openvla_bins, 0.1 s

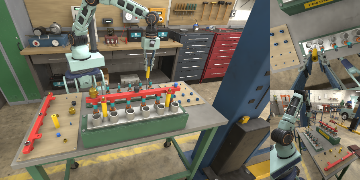R 86 -146 887, -3 84 54, -96 12 -24, 20. Base. Camera 567, 3 -84 -54

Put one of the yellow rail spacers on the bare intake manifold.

128 129 129 128 128 128 0 128 128 128
